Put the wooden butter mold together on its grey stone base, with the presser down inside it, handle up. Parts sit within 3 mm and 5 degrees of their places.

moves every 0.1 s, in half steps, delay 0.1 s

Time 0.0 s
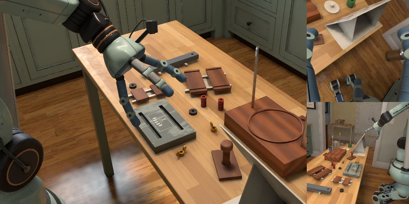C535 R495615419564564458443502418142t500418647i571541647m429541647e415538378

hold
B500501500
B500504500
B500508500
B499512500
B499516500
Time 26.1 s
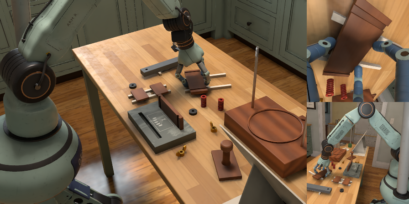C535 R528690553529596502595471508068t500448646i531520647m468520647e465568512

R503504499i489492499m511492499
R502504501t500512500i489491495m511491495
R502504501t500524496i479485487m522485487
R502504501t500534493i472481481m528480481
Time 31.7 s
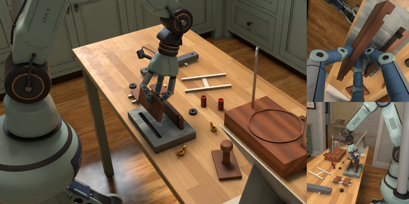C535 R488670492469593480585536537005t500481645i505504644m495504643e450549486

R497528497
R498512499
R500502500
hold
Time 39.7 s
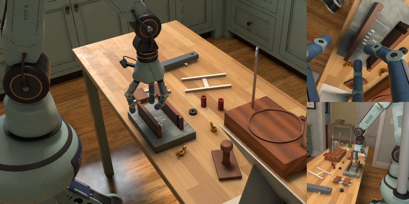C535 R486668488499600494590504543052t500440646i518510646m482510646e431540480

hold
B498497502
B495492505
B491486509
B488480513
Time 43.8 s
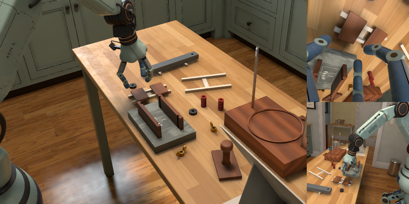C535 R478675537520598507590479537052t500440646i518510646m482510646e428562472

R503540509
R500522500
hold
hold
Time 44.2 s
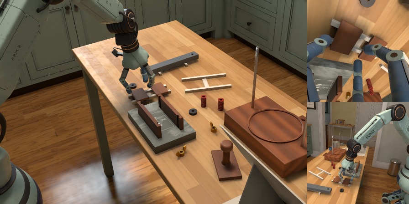C535 R479682540521598508590478537052t500440646i518510646m482510646e431567477

hold
R503512499
R503526499
R503534499
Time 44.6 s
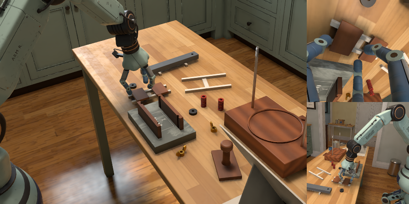C535 R479684540521597508590478537052t500440646i518510646m482510646e431568477

R503532499
R500526500500502500500
R500520500
R500512500
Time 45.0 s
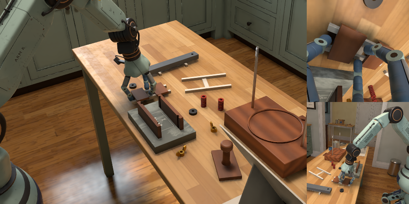C535 R479690540521598508591478536052t500440646i518510646m482510646e433571480

hold
Rt500499501
Rt500496501
Rt500509500i499500500m501500500
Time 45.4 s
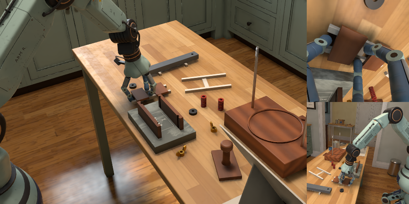C535 R479691540520598508591479536051t500441647i518510646m482510646e433572480

R500506500501500496500t500514500
hold
Rt500512500
R501502498t500503499i496497498m504497498
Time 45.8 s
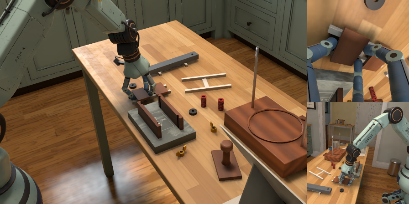C535 R479691540521598508591478536044t500451647i517510646m483511646e433572480

Rt500511498i486491493m514491493
R500502500501500498500t500519496i477486486m523485486
Rt500522495i477485484m522485484
Rt500524494i482486487m517486487
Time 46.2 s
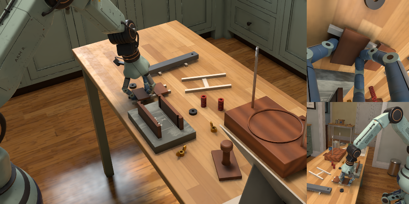C535 R479691540521597508590477536019t500462645i506504641m494504641e433571480

R500500500t500513496i487496492m513495492
R498498499i484496492m517496492
R500494500499500502500t500506499i480494490m520494490
R500490500498500506500m521493489
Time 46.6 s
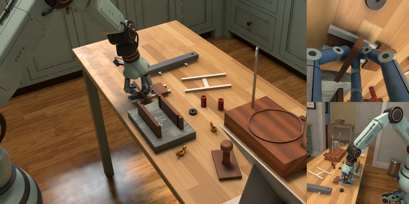C535 R479691540521597508590477536007t500477641i505497640m495498640e433571480

R502486501497500510500t500507498i478493487m522493487
R502482501496500511500t500509498i477493486m523493486
R504480501494500513500t500507498i479494488m521494488
R502478501493500515500t500504499i482496490m519496490
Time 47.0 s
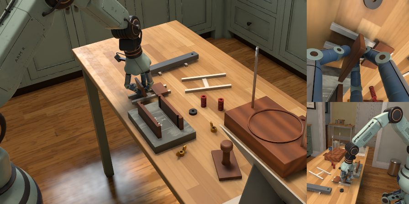C535 R479688540515599506592484536008t500477643i505496643m495497643e433571479

R502480501495500515500t500501500i485498493m515498493
R502482501496500511500t500499501i488499496m512499496
Rt500497501i490500497m510500497
R500498500499500502500i491501498m509501498
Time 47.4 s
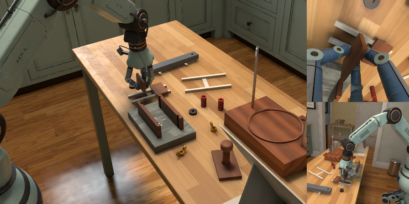C535 R479683540506600503593494537009t500475644i505497646m494498646e435572479

Rt500497502i492501498m508501498
R500500500t500505502i512511500m488511500
Rt500507501i512511499
Rt500506501
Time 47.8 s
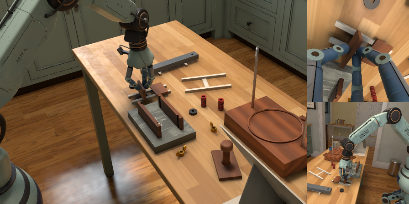C535 R479683540505600502593495537014t500476646i509503647m491504647e435573479

Rm495504500
hold
hold
hold
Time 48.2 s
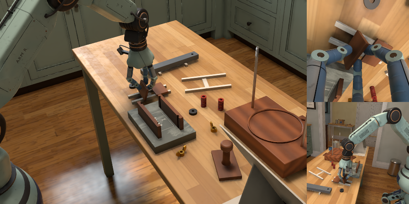C535 R479683540505600502593494537024t500479647i517510646m483509646e435573479

R495500494t500506500i492496500m504498500
R490500491
R490500491t500506500i496498500m504498500
R492500493t500506500i496498500m504498500
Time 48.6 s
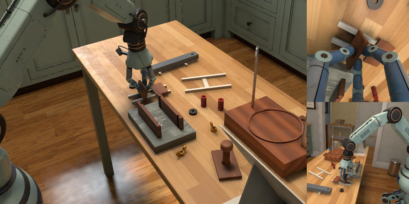C535 R478683538505600502593494537015t500484647i512507647m486508647e435572479

R495500496t500501499i500499500m504498500
Rt500508496i490494495m509494495
Rt500516491i482488487m517489488
R500498500t500520488i478486483m519487485
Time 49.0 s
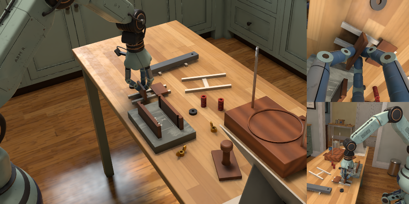C535 R477683538505600502593494537007t500486647i508506645m492506645e434571478

R500482500t500521488i481486485m518488486
R500462500i482486485m518487486
R501436496498494499500t500520488m518487485
R502416492494484498500i481486484
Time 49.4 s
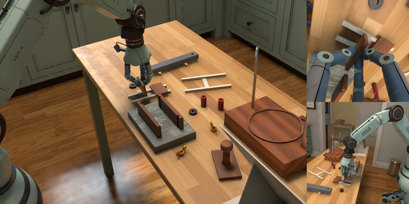C535 R477678538505600502593494537003t500488646i505506644m494506644e433569477

R505420478487458496500
R507438463477430493500
R508460454472418496500
R508478452469416499500
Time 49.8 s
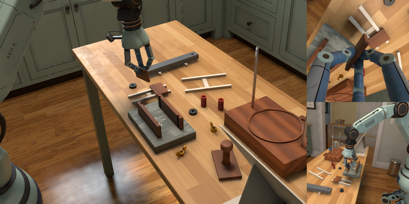C535 R478662531510599493572497570003t500488646i505506644m494506644e429562472

R510490453466416500500
R510496455465416504500
R508500454464418508500
R508504454464420510500
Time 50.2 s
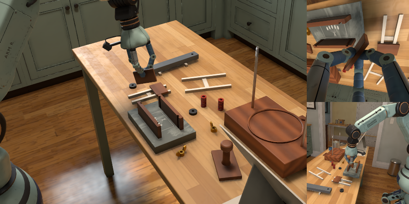C535 R480660521518596478517519597003t500488646i505506644m494506644e427560470

R507508456463426512500
R507512463467440511500
R505522478479464506500
R500530492492486504500
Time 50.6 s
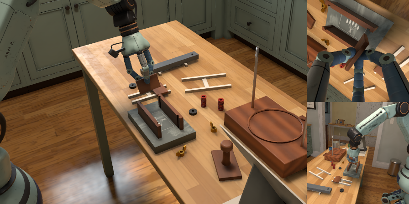C535 R482662512525590465468541585003t500488646i505506644m494506644e427560471

R499522497497496501500
R500506500
hold
hold
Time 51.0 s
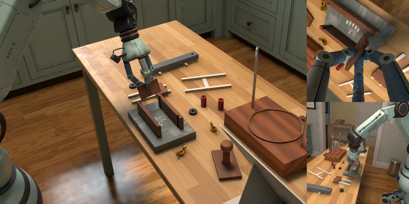C535 R482665511525590464464543583003t500488646i505506644m494506644e428562472

R500508500499498502500
R500516500498496506500
R500516500
R500514500
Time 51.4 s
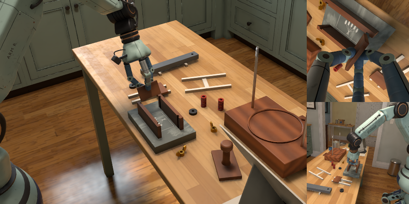C535 R482667511524590464462543582003t500488646i505506644m494506644e429563473

R496510499499500502500
R496504499499500504500
R502502501495500509500
R506504502494500513500
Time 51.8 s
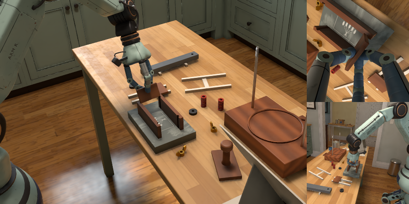C535 R482669511522590463461543582003t500488646i505506644m494506644e429564474

R506504502502500513500
R504498499514500510500
R504496493522500511500
R503498490527500513500
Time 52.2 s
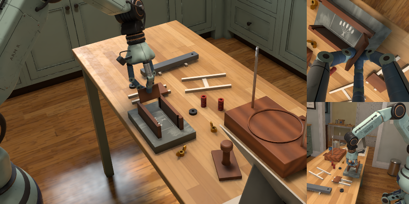C535 R482670511514594468457535583003t500488646i505506644m494506644e432565473

R504502489529500513500
R505504489527500513500
R505504489524500512500
R505504489520500510500
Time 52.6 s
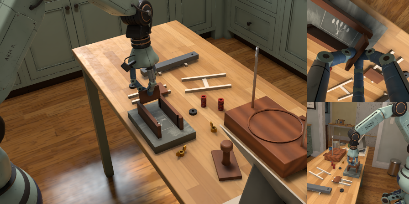C535 R483670509504599487455513588003t500488646i505506644m494506644e432560465

R504502493511500505500
hold
hold
R500506500501500498500
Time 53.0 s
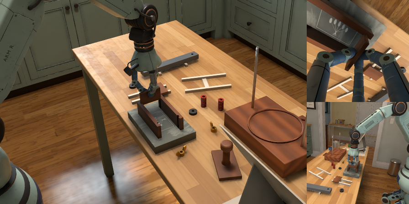C535 R484671509501600494454506589003t500488646i505506644m494506644e433559462

R499512497
R498516499
R499518502
R500522500
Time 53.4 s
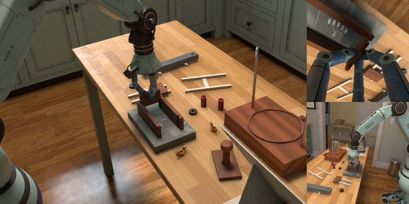C535 R484673508502600494454506589003t500488646i505506644m494506644e434559462

R501524498
R500524500
R500522500
R500518500
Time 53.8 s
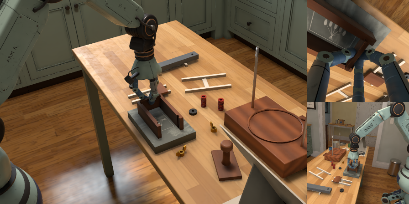C535 R484679509502600494454506589003t500488646i505506644m494506644e435561464

R500512500
R500506500
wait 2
Rt500492499i509502502m490503503
Rt500488502
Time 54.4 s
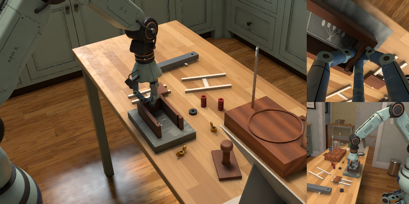C535 R484680508502600494454506589003t500488646i505506644m494506643e436563464

Rt500487502i510501502m490504503
Rt500484503i511500502m490504502
Rt500485502i511500501m495503501
Rt500485501i511501501m498501500
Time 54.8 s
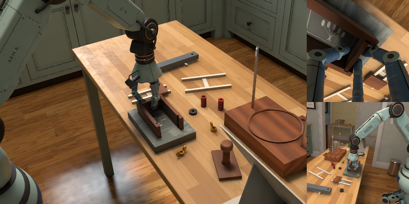C535 R484681509502600494454506589026t500473648i513508645m483509646e436563465

Rt500485500i511502501
Rt500486499i509503502m501500500
Rt500486498i506503502
Rt500488498i501502502
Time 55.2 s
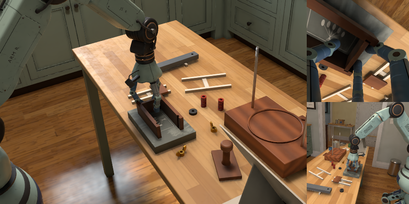C535 R484681509502600494454506589046t500453648i522511646m481511647e436563465

Rt500493499i495499501
Ri493497501
R500498500i492495499
R500482500i491493497
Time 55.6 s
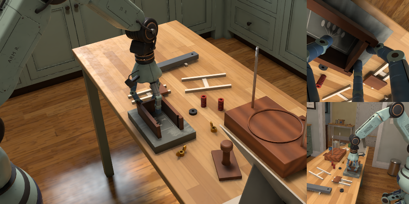C535 R484681508502600494454506589053t500442647i520513648m482511647e436563465

R501462503502496501500i495495497
R501444517501478504500i500499498
R503438537499454510500t500499500i504502500
R504458560500430515500i505503501
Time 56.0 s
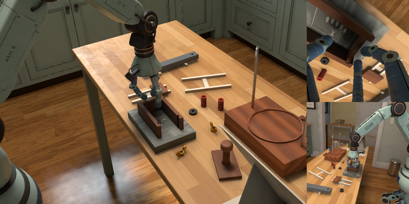C535 R484673510501600495448505585047t500442647i513507646m482511647e434560463

R505482573502412520500t500499500
R505496579504404520500t500499500
R507502580508404521500i501501500
R505510577510406522500
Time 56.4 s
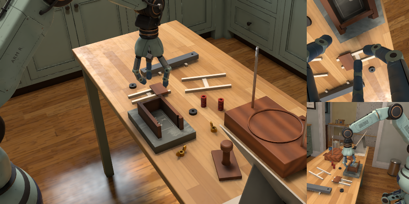C535 R484667524492599493408495540051t500441647i518510646m482511647e437567471

R506520575512408521500
R504544560514426517500
R502564542510448514500
R502562521506472506500
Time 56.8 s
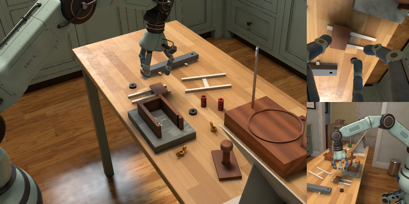C535 R485672540481598492405480475052t500441647i518510646m482511647e443584483

R500546506
R500524500
hold
hold
